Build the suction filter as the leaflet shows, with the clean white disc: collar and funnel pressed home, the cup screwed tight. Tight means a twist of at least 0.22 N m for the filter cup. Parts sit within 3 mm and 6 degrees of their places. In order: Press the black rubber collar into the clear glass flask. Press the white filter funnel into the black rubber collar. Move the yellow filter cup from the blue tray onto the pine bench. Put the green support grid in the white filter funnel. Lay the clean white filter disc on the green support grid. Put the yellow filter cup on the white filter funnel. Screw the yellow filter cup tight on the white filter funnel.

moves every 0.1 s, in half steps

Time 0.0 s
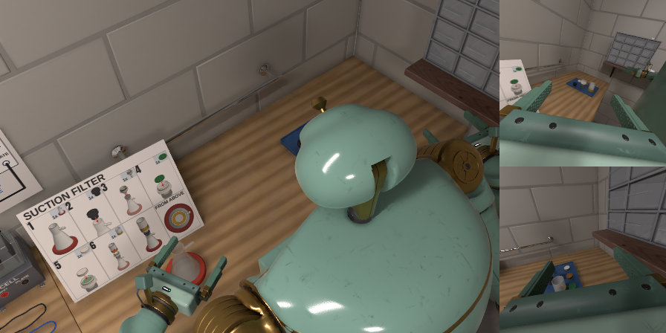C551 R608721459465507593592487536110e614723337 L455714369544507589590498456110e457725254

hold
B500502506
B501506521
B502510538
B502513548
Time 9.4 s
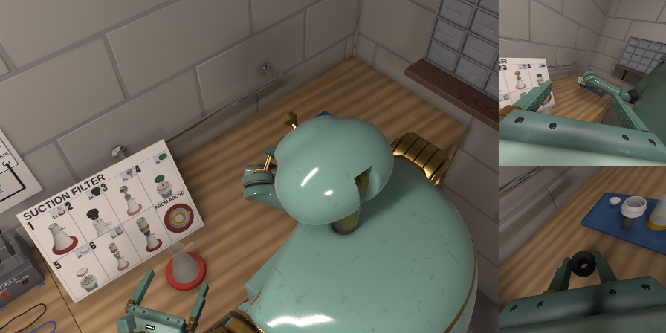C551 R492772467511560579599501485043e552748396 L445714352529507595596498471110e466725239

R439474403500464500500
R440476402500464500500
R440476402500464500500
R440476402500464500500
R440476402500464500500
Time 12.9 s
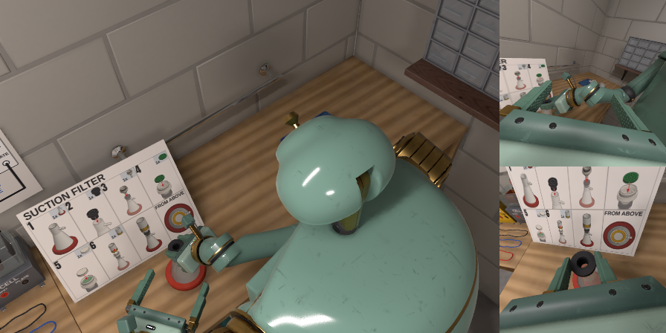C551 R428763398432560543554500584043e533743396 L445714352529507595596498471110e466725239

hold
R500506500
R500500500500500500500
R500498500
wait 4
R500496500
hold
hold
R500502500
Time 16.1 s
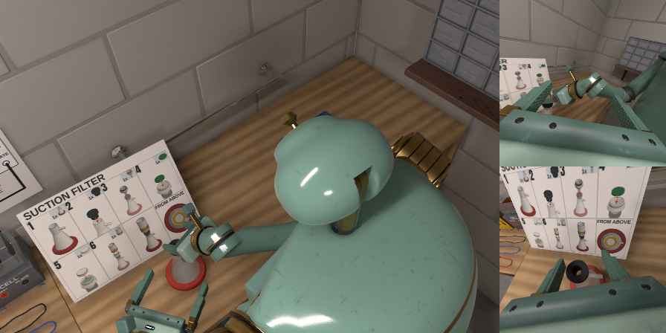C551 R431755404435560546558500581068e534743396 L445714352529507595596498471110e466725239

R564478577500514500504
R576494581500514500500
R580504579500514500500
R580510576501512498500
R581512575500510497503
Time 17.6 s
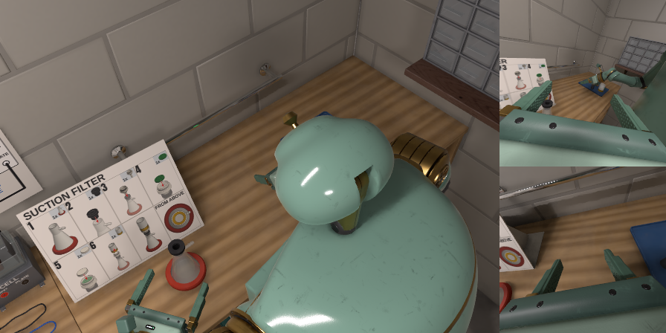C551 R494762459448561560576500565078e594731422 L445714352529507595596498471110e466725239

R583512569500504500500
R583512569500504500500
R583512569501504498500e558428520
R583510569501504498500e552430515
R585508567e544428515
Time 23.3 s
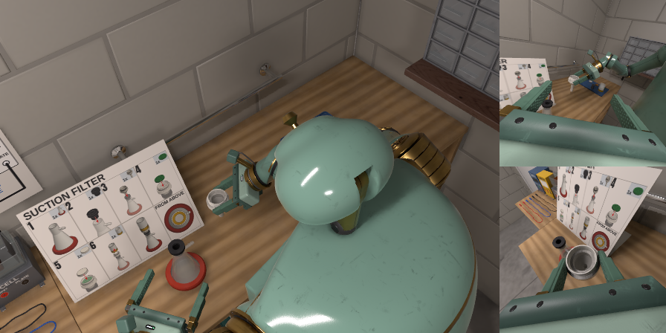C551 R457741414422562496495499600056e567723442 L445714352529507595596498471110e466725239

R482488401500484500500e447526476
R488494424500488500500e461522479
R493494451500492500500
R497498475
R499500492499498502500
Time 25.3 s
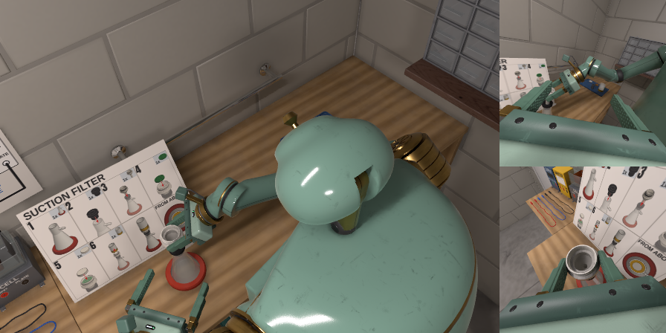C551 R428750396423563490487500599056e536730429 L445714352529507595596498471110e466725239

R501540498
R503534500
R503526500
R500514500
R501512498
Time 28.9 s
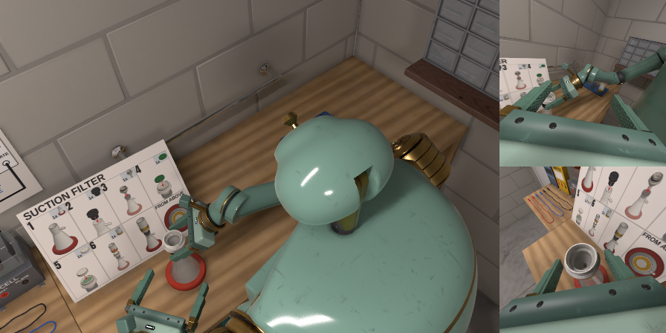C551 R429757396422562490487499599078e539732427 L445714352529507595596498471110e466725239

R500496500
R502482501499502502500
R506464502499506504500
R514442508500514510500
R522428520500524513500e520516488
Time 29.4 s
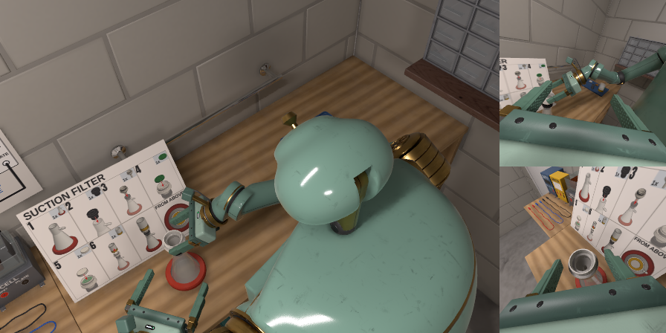C551 R431748398419558495494499600078e540732427 L445714352529507595596498471110e466725239

R539440541500532513500e540522485
R554466558498536512500e557524486
R568494572498538509500e576524488
R577512579501538506500e583520489
R582522583502540504500e585516486
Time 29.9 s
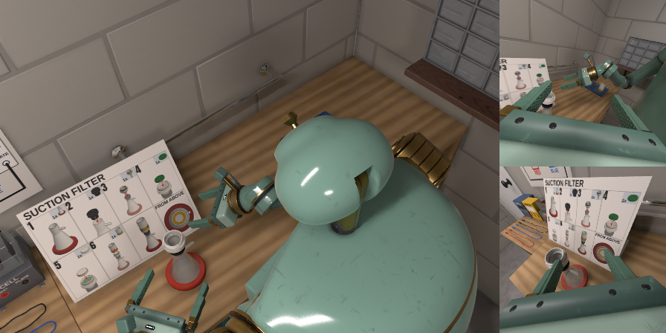C551 R447743414417552522526501597078e556738424 L445714352529507595596498471110e466725239

R583528582502540501500e585510483
R586532578500540500500e582506481
R587532577500540500500
R590534574501540498500
R589534571500540497500
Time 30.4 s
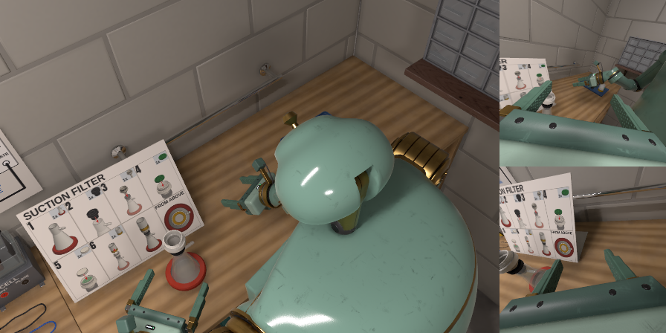C551 R470751433430552549558501582078e576739420 L445714352529507595596498471110e466725239

R589534568500542497500
R589532565500542497500
R590532564500540497500
R591530562497540498500
R591530559497540498500
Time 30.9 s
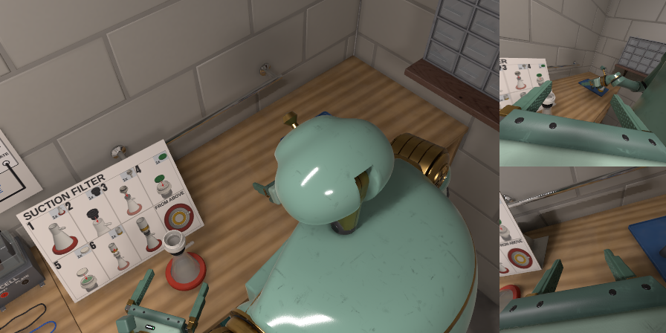C551 R493759450452554569583502556078e591737414 L445714352529507595596498471110e466725239

R590528557497540498500e535500466
R592528555497540495500e530500465
R595526555495542496500
R596524553497542498500
R599524553495540496500
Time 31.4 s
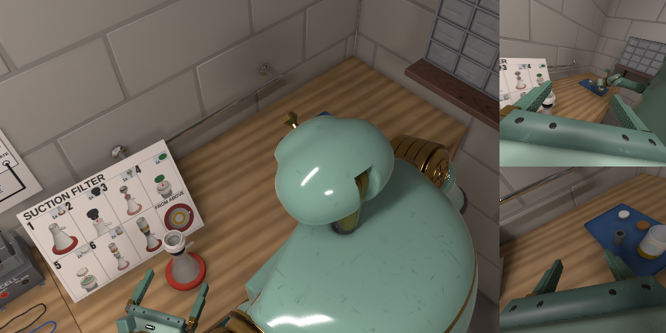C551 R518766463479558579597502524078e599736406 L445714352529507595596498471110e466725239

R601520552494540498500
R605518555494540498500
R605516555494538498500
R606512556494536498500
R602508555494532498500
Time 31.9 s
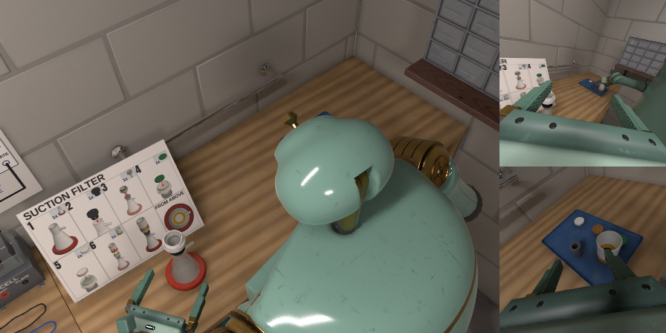C551 R545770477506562578600501491078e606733403 L445714352529507595596498471110e466725239

R593504551494528498500
R571502539496520499500
R549500526497512500500
R524500511
R509500505
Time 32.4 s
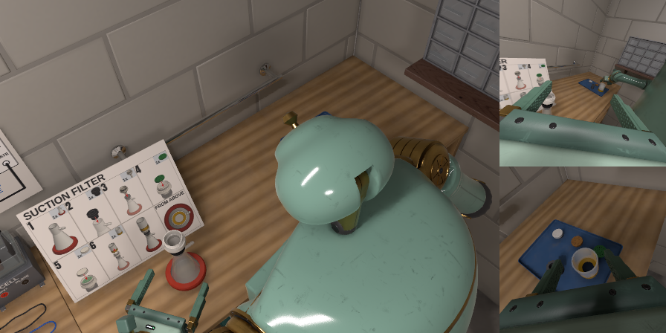C551 R558770484515564575598501479078e610729403 L445714352529507595596498471110e466725239

hold
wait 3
R498500499
hold
hold
hold
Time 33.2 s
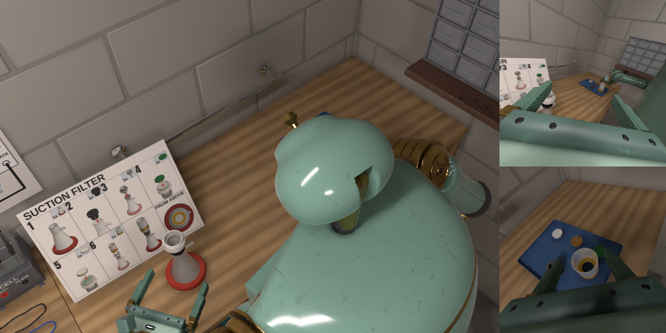C551 R558770484516564575598500479078e610729403 L445714352529507595596498471110e466725239

R499512507500502500500
R502528514
R502542517
R503546515
R504540511
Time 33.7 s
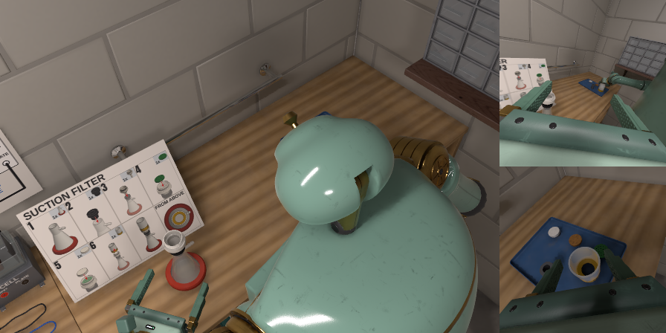C551 R558778487517564575598500478078e608730405 L445714352529507595596498471110e466725239

R502532507
R500518503
hold
hold
R500498500500500500476
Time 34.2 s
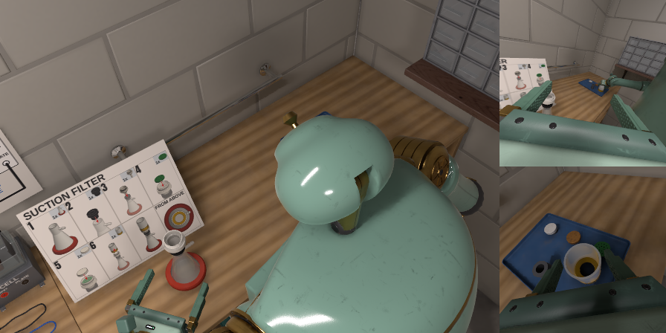C551 R559783488516564575598500478078e607730406 L445714352529507595596498471110e466725239

hold
R500500500
hold
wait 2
R497488498
R490478490
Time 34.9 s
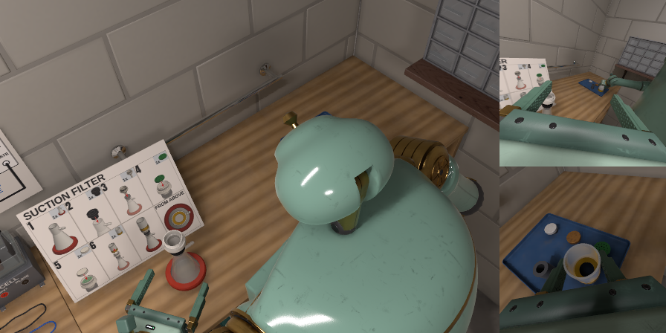C551 R559782488516564575598500478058e607730406 L445714352529507595596498471110e466725239

R471470475
R451470459
R435474446
R429482438
R424494435
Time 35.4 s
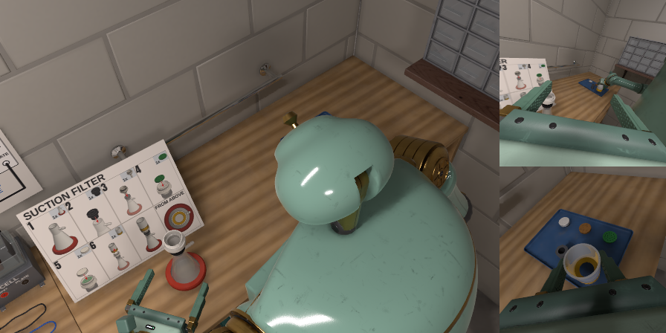C551 R546775477517564575598500478058e599737400 L445714352529507595596498471110e466725239

R423504436
R424514438
R430522440
R445528451
R461528466
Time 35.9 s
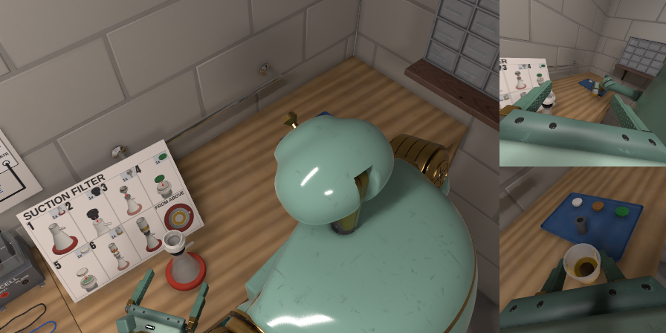C551 R527779462517564575598500478058e584746392 L445714352529507595596498471110e466725239

R479526481
R494520495500500500521
R500512500
hold
hold
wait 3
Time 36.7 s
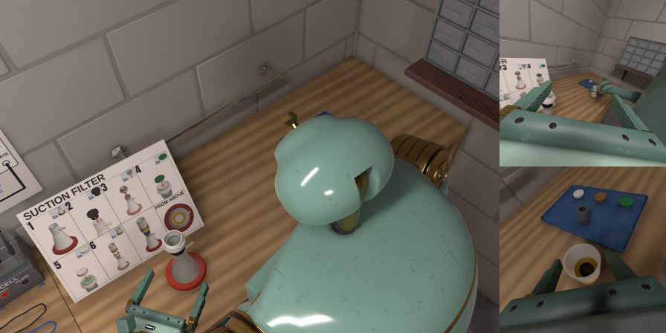C551 R524783460517564575598500478079e582746391 L445714352529507595596498471110e466725239

R503486505
R504468514
R507444526
R513424538
R521414547
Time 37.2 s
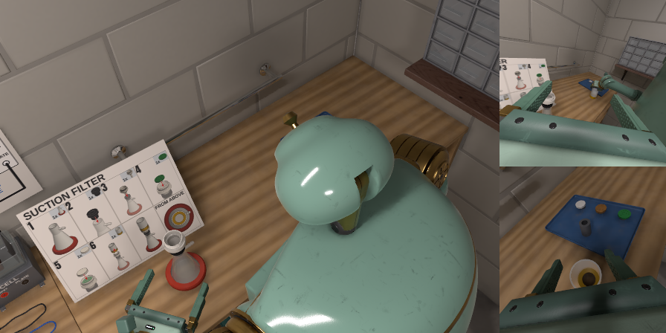C551 R526773465517564575598500478079e582746393 L445714352529507595596498471110e466725239

R529414556500500500496
R541426568
R552444572500500500494
R567480573
R576514568503500500495
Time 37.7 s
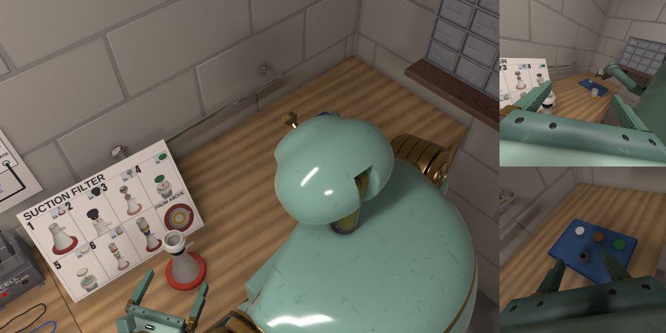C551 R538757482516564575598500479069e587743402 L445714352529507595596498471110e466725239

R580544556
R579562542503500500495
R577574528
R578576518
R577574510500498500500
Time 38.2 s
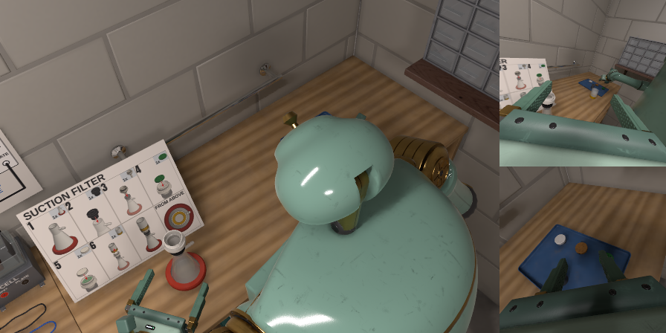C551 R559773492517563576598500478059e605732405 L445714352529507595596498471110e466725239

R573566504
R557550499
R538532497
R520516498
R506504499
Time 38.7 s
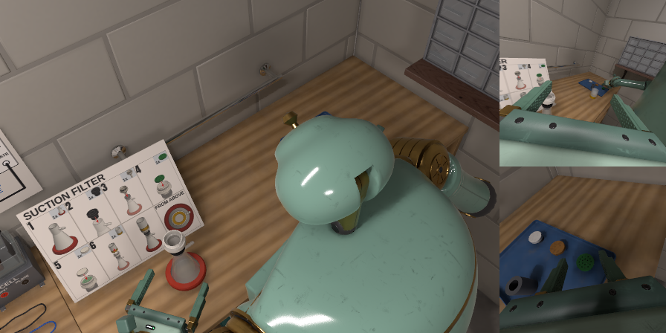C551 R571784492516563576598500479059e612727403 L445714352529507595596498471110e466725239

hold
hold
R500508503
R501518508500502500500
R500528513
R502534514
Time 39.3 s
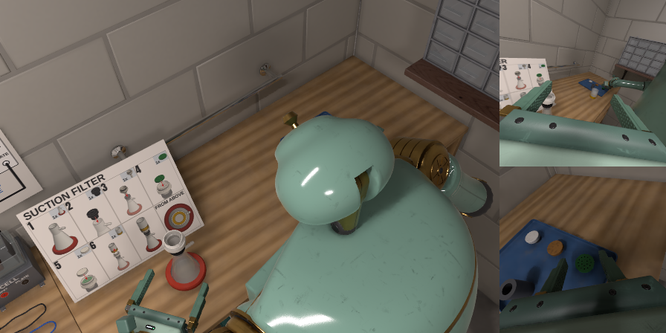C551 R572788494517563576598500478059e610729404 L445714352529507595596498471110e466725239

R501530511
R502520507
R500510503
hold
hold
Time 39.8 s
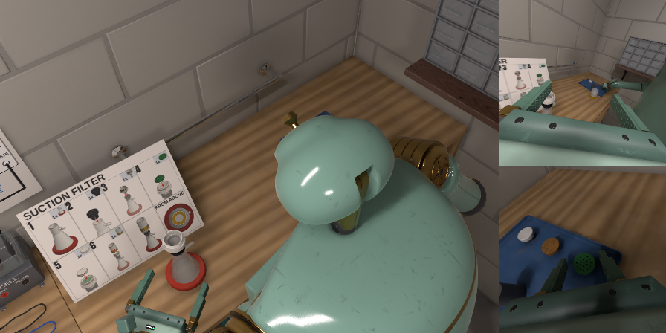C551 R572793496517563576598500478059e608730406 L445714352529507595596498471110e466725239

R500498500500500500477
hold
R502500501
hold
hold
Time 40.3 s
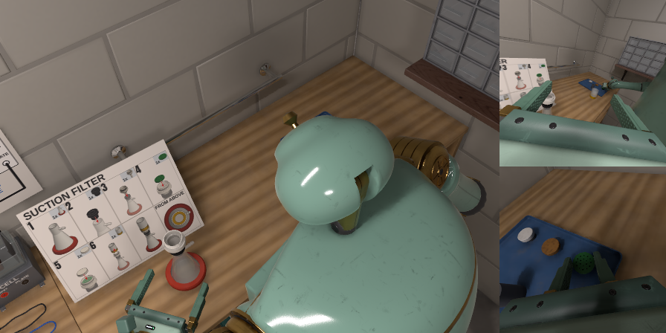C551 R572793496517563576598500478040e608730406 L445714352529507595596498471110e466725239

hold
R494488495
R483476489500498500500
R459466478500496500500
R436464465500494500500
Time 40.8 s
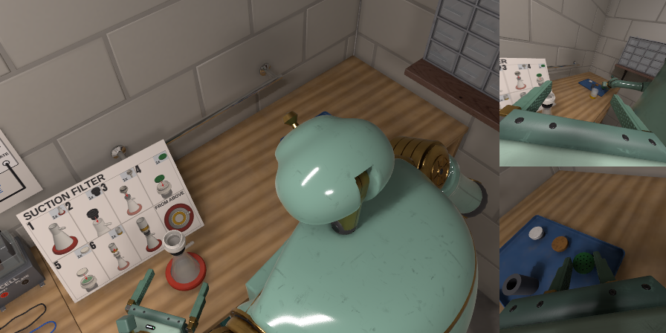C551 R566788493515563576598500480040e608730404 L445714352529507595596498471110e466725239

R418460455501492498500
R413458452500490500500
R410458452500488500500
R410458452500488500500
R409458451500488500500
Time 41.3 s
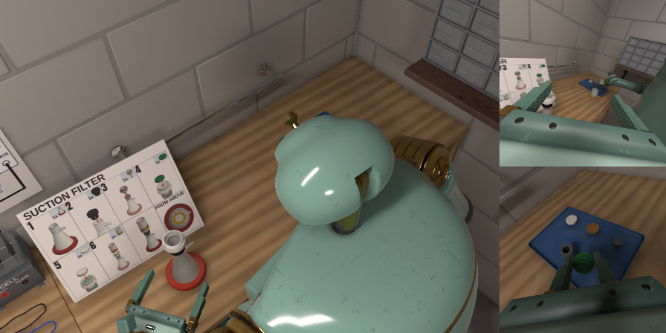C551 R545778482509563577599500489040e601736400 L445714352529507595596498471110e466725239

R409458448500486500500
R409460448502486501500
R410460449502484501500
R409462451500482500500
R407462449500482500500
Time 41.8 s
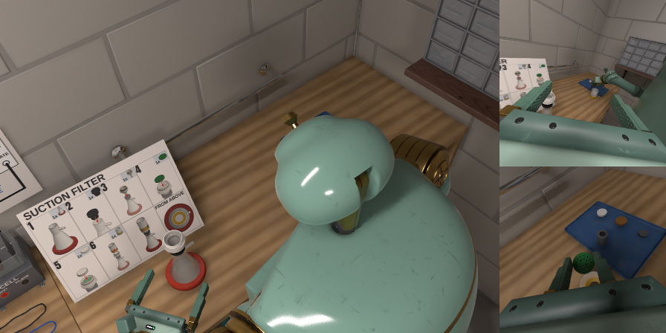C551 R521767469498563578600500503040e588743398 L445714352529507595596498471110e466725239

R409462448500482500500
R410462446499480502500
R408464445499476502500
R408466445500476500500
R407466444500474500500
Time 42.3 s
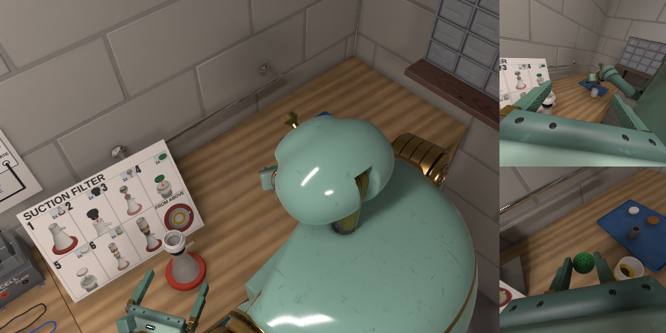C551 R494756454482563576597499523040e571748396 L445714352529507595596498471110e466725239

R407466444500472500500
R407468444499470502500
R408470442499470502500
R408470439500468500500
R406470438500464500500
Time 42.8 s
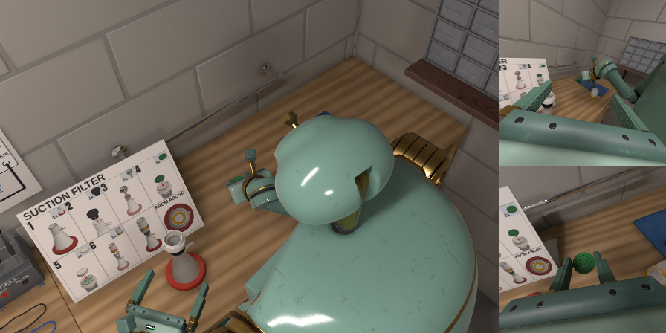C551 R469748439462563568587499549040e555748396 L445714352529507595596498471110e466725239

R409472438499462502500
R415476440499462502500
R421480442499462502500
R425482446499462502500
R431484448497462500500
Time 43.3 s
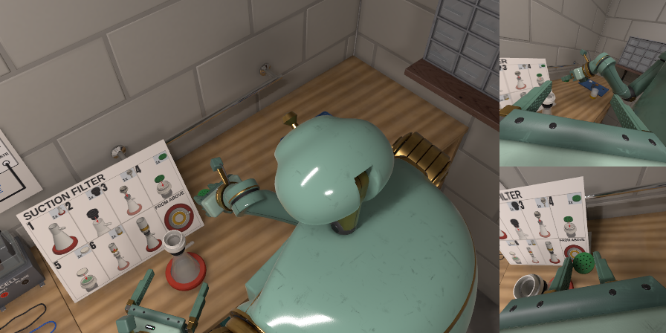C551 R447742424442563552566499575040e542745400 L445714352529507595596498471110e466725239

R439488449497462500500
R445492451500462500500e475488521
R449492452500462500500
R455496454499462502500
R461498456497462500500
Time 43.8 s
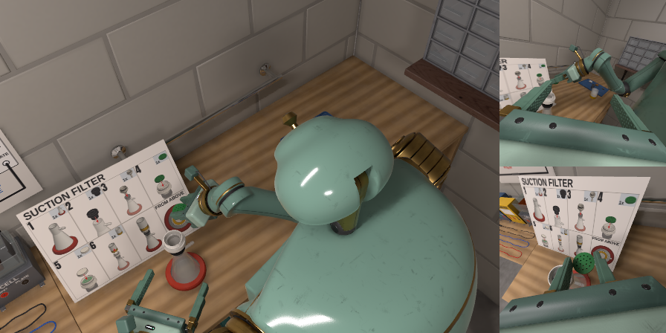C551 R433740412428563529537499593040e535741406 L445714352529507595596498471110e466725239

R467502458497462500500
R471502459499462502500
R478504460500462500500
R487506462498462499500e500486528
R497512465497464500500e507490526
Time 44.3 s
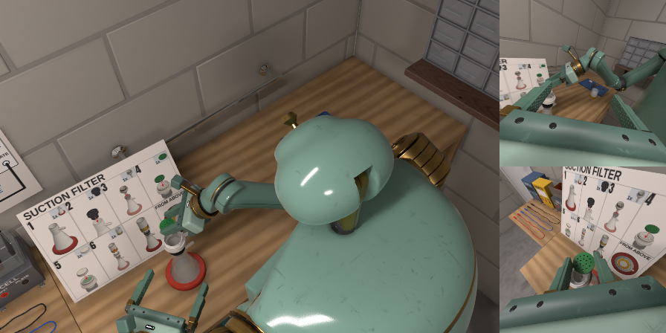C551 R427741401423563504504499600040e533737414 L445714352529507595596498471110e466725239

R506514469497466500500e514494527
R511512476497474500500e514496524
R511508486500484500500
R508506493500492500500
hold
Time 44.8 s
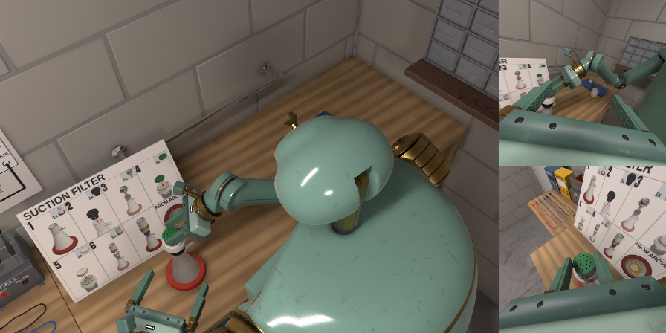C551 R429744396423563490487500599040e536736419 L445714352529507595596498471110e466725239

hold
hold
R503508502
R506516502501498498500
R506518502
R503516502500500500500
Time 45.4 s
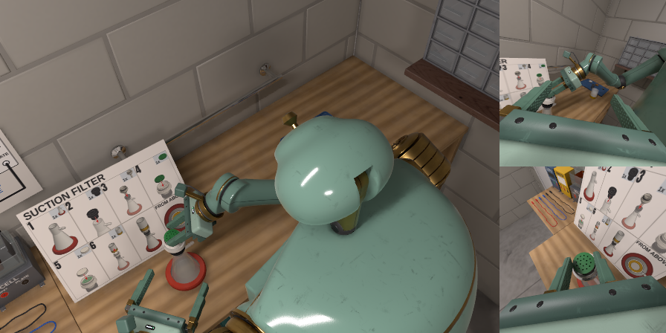C551 R429746396423564490486500599040e537736420 L445714352529507595596498471110e466725239

R502510501
R501504498500500500515
R501500498500500500513
hold
hold
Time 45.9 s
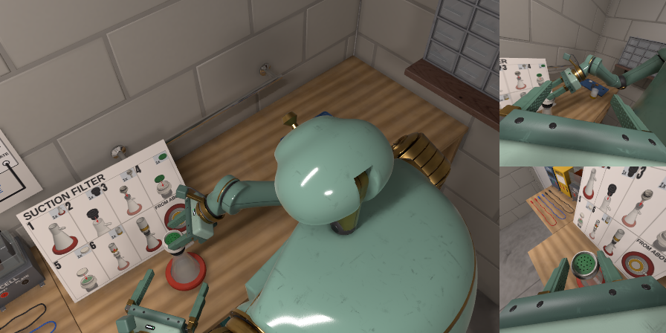C551 R429748396423563490486500599053e538737419 L445714352529507595596498471110e466725239

hold
hold
R510500510
R523500526500502500500
R541500548500504500500e545500523
R553502568500506500500e562498531
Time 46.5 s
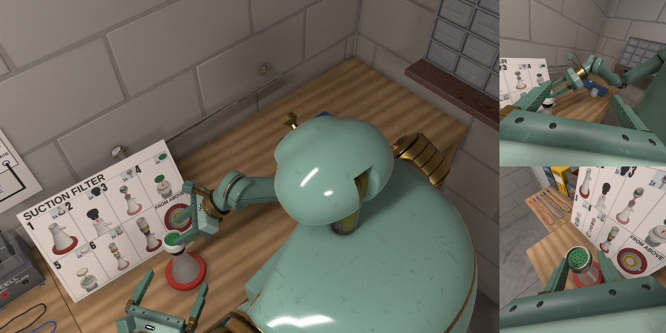C551 R433748400423563490487500599053e543737422 L445714352529507595596498471110e466725239

R563502578500508500500e574492538
R569502583500510500500e580486543
R571504584500510500500e584480542
R571506584500510500500e584474536
R571506584500510500500e583470530
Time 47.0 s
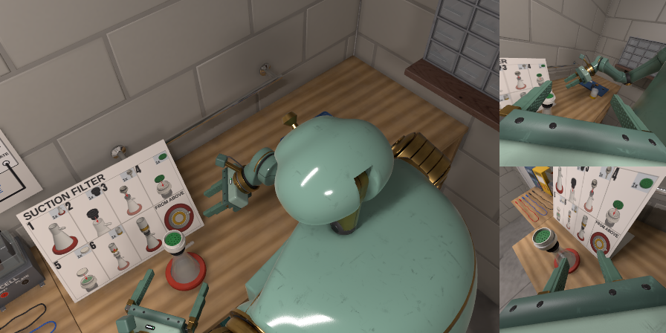C551 R452749422423563497496500600053e565732432 L445714352529507595596498471110e466725239

R571508584500512500500e583466527
R570510586501514498500e581464523
R570510586501514498500e578460518
R570512586500514500500e576458514
R572514586500516500503e573454512
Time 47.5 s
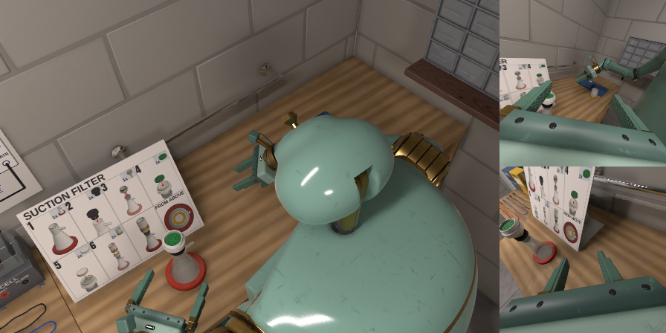C551 R471752444423563506508500600053e586722437 L445714352529507595596498471110e466725239

R572516586500518500500e567454509
R570516586500518500500e559454506
R570518586500520500500e552456503
R570518586503520500500e545448508
R571520584501522498500e540444511
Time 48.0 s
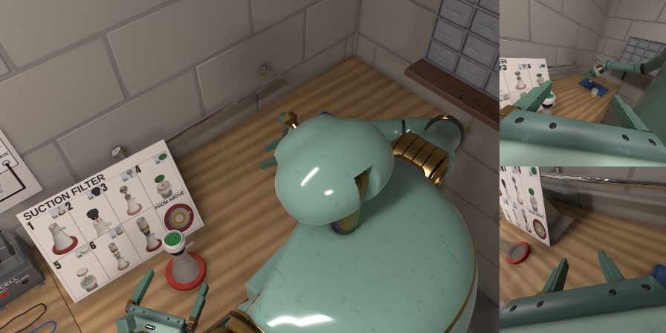C551 R489756464425564518523500597056e601710439 L445714352529507595596498471110e466725239

R571522584500524500500
R571526584500526500500
R571528584500526500500e519470502
R571528584500528500500e514478501
R572530586501530498500e511496493
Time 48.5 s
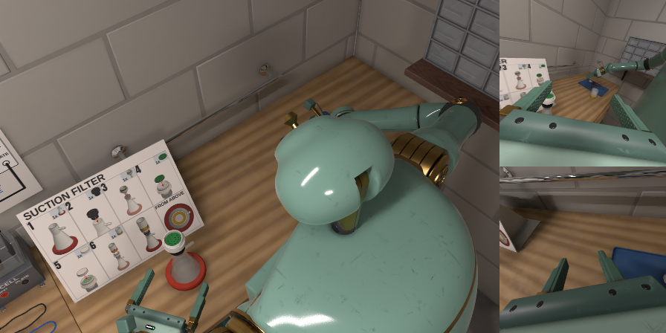C551 R509763488431564535546501589056e607700440 L445714352529507595596498471110e466725239

R571532584501532498500
R572534583501534498500
R569538580500536500500
R569540578500538500500
R562538573500538500500e486560473
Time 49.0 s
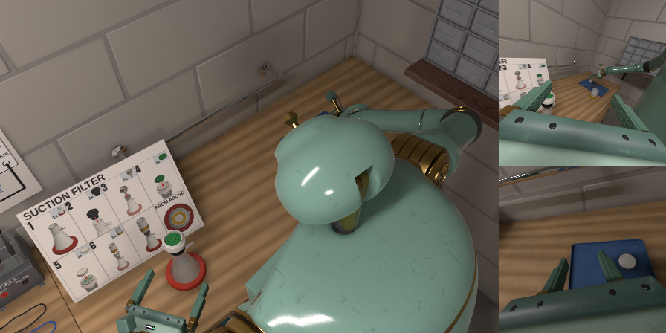C551 R528772509445564554571501571056e607705437 L445714352529507595596498471110e466725239

R559538567501538498500e478566473
R554538558501540498500
R547534550501540498500
R537528540500538500500
R530524529500534500500
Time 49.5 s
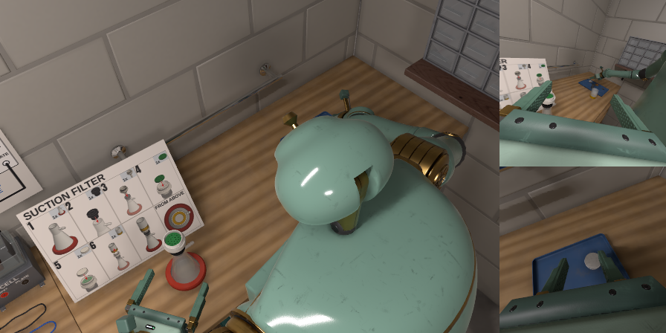C551 R542781524466564569590500543056e600720431 L445714352529507595596498471110e466725239

R519516518500526500500
R509508507498518499500
hold
R500500500
hold
